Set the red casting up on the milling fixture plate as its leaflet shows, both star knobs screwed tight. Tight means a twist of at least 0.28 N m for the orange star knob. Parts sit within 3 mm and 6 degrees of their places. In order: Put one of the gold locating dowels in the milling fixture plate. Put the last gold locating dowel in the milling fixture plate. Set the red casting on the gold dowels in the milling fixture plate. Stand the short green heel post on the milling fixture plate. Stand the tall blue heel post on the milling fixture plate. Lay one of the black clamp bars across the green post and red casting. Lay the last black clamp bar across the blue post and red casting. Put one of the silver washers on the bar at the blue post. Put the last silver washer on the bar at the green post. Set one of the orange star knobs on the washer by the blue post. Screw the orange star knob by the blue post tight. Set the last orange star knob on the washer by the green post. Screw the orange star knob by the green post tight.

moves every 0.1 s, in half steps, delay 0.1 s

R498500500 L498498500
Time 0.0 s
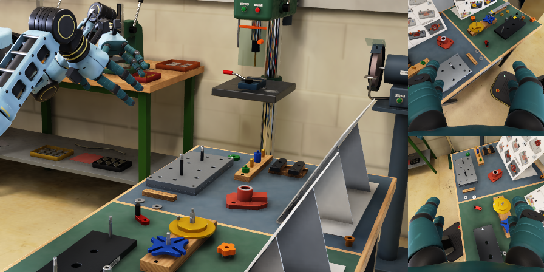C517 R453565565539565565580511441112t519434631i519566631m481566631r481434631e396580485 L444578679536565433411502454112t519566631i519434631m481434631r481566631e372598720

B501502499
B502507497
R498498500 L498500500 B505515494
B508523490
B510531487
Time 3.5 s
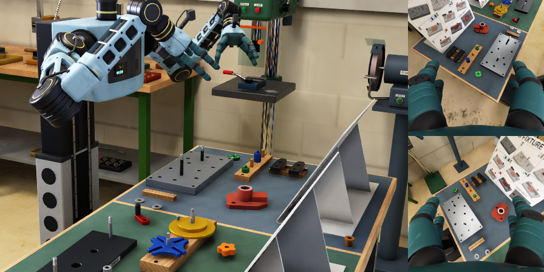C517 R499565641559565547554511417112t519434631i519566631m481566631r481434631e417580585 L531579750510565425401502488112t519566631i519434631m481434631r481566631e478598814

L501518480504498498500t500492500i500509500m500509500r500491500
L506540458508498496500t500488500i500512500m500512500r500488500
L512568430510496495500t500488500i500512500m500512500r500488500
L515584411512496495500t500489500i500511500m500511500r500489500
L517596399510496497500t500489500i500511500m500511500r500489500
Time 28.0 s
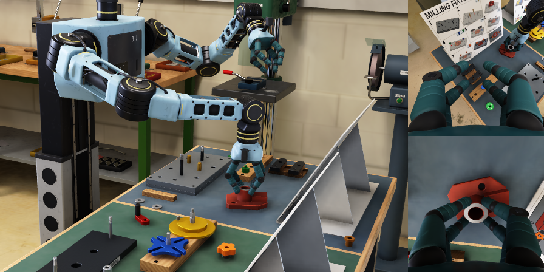C517 R534648630500600500597500476014t520486629i519516630m481519630r481481630e461582610 L557577714531567433409500458022t519519631i519481631m481481631r481520632e506590799

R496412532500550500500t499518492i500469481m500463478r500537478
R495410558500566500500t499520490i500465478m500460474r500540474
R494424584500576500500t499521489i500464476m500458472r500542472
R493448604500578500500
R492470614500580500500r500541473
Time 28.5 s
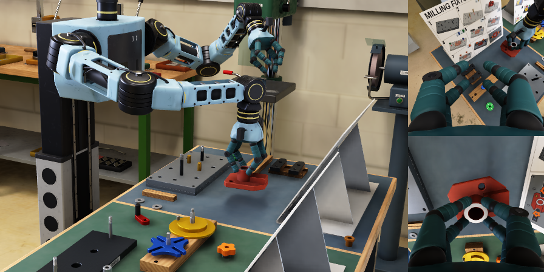C517 R534634637500600500584500446012t520487629i519515630m481519630r481481630e462578610 L557577714531567433409500458022t519519631i519481631m481481631r481520632e506590799

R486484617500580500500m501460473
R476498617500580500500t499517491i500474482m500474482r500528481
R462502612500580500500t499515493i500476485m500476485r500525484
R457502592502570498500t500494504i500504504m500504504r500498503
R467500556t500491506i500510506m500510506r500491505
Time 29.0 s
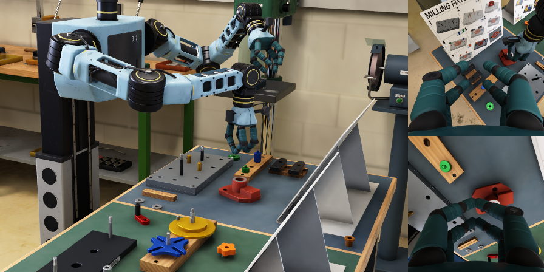C517 R531630660500600499544500410000t519494626i519504625m481504625r481495626e467579618 L557577714531567433409500458022t519519631i519481631m481481631r481520632e506590799

Rt500492504
Ri500508503
R496500502500502502500
hold
hold
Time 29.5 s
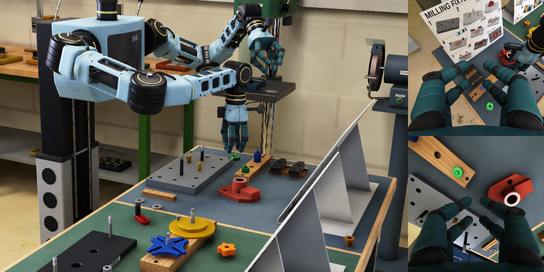C517 R528630667500600500526500403012t519486631i519514631m481514631r481486631e467580619 L557577714531567433409500458022t519519631i519481631m481481631r481520632e506590799

hold
R499502488500486500500t500491500i500509500m500509500r500491500
R501506476500470500500t500486500i500514500m500515500r500485500
R504510462500450500500
R504514454500436500500
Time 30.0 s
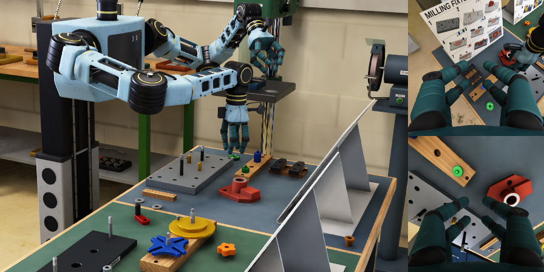C517 R528631666500600500531500405025t519479631i519520631m481520631r481480631e467580619 L557577714531567433409500458022t519519631i519481631m481481631r481520632e506590799

R505516448500428500500
R505516444500424500500m500501500r500499500
R507516444500422498500
R507516442500422498500
R507516442500422500500
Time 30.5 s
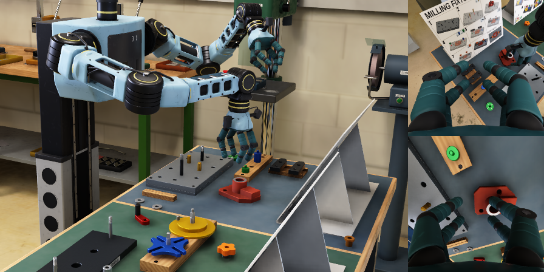C517 R529634656500600500571500430040t519472631i519528631m481529631r481471631e465579615 L557577714531567433409500458022t519519631i519481631m481481631r481520632e506590799

R505516444500424500500
R504514452500434500500
R504510462500448500500
R501506476500468500500
hold
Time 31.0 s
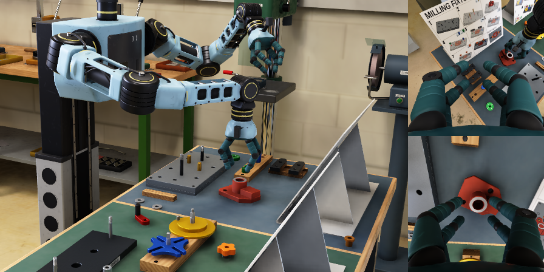C517 R531637646500600500596500471040t519472631i519528631m481528631r481471631e463578611 L557577714531567433409500458022t519519631i519481631m481481631r481520632e506590799

hold
hold
hold
R498514498
R498530498
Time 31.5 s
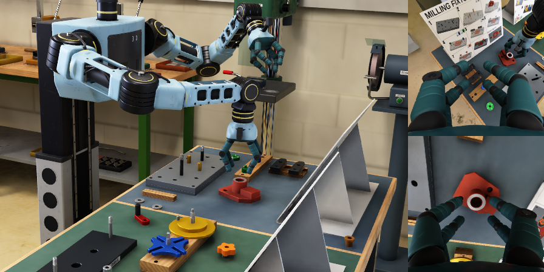C517 R531638645500600500597500478040t519472631i519528631m481528631r481471631e462578611 L557577714531567433409500458022t519519631i519481631m481481631r481520632e506590799

R498544498
R498548500
R498542500
R498534500t500505500i500494500m500494500r500506500
R498520498t500511500i500488500m500488500r500512500
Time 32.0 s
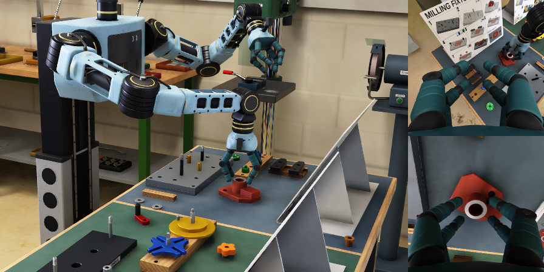C517 R532646645499600500597500477040t519472631i519528631m481528631r481472631e463581612 L557577714531567433409500458022t519519631i519481631m481481631r481520632e506590799

R498510498t500511500i500488500m500488500r500512500
Rt500503500i500498499m500498499r500502499
Rt500506497i500488495m500487495r500514495
Rt500517492i500473486m500471485r500529485
Rt500519491i500470485m500468484r500532484
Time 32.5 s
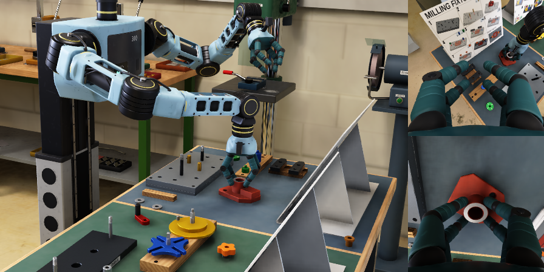C517 R532648645500600500597500477021t519481630i519518630m481519631r481480631e463582613 L557577714531567433409500458022t519519631i519481631m481481631r481520632e506590799

hold
Rt499515494i500475487r500532484
Rt499514494
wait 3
R496496498
hold
hold
R496496500
hold
hold
R494472502500508498500
R490444507500518498500
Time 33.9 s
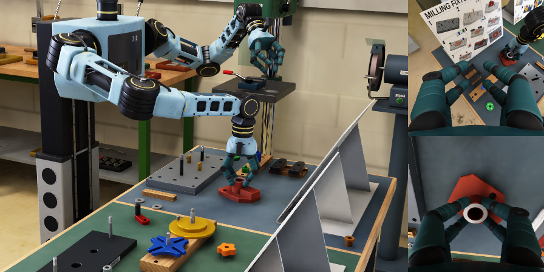C517 R532648645500600500597500477015t520484628i519515629m481518630r481480630e462582613 L557577714531567433409500458022t519519631i519481631m481481631r481520632e506590799

R477414523500538498500
R462396540500554500500
R445400561500566500500t499516493i501472484m501466480r501536479
R432412577500572500500t499519492i501468481m501463477r501539476e498490494
R421438590502574500500t498521489i501465477m501460473r501542471
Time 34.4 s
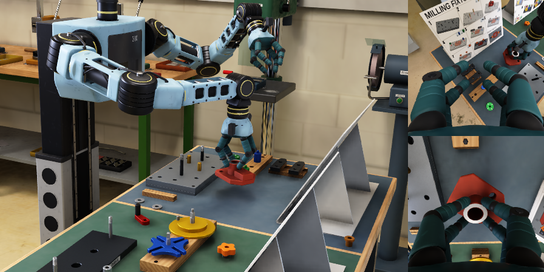C517 R527634650501600500589499454015t520484628i519515629m481518630r481480630e461578609 L557577714531567433409500458022t519519631i519481631m481481631r481520632e506590799

R415462598502574500500m501460473
R411484602502574502500t498520490i501465478m501460473
R409500603500574502500i501465478m501460474r501541473
R409516603500574502500
R413528600500572502500
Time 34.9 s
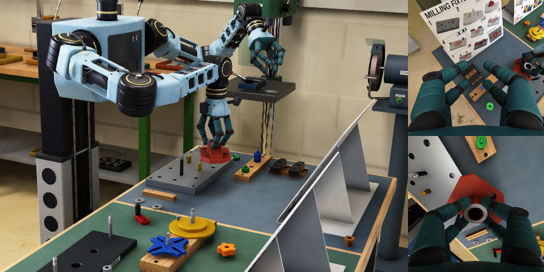C517 R512627668501600500556499417013t519485628i519515629m481518630r481481630e462580611 L557577714531567433409500458022t519519631i519481631m481481631r481520632e506590799

R426534584502562500500
R441532563502550500500
R462522538502532500500
hold
hold
